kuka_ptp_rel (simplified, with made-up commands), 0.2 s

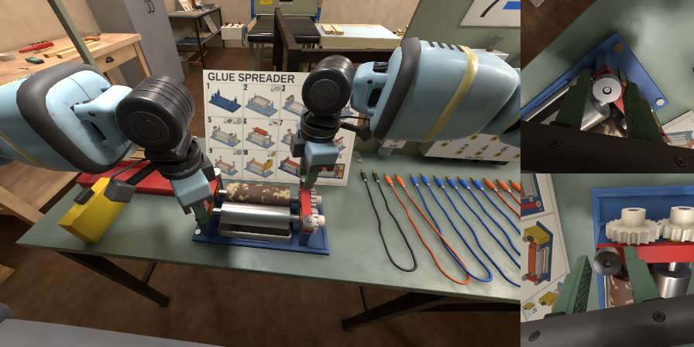R joints 133 22 -98 94 102 -86 149, 514 -69 109, 1 -1 -100, -98 -19 -1, 35. L joints 124 41 -84 124 98 -96 -149, 403 152 109, 0 1 -100, 79 62 0, 35. Torso joints 376. Base. Head 6 46. Camera 205 8 429, 69 7 -72, 10 -100 0

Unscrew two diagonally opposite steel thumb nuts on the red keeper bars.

R: PTP_REL {A1 0.00, A2 0.05, A3 0.15, A4 -0.14, A5 0.18, A6 -0.18, A7 2.38}
L: PTP_REL {A1 -0.16, A2 -0.01, A3 0.22, A4 0.25, A5 -0.27, A6 -0.14, A7 -2.77}
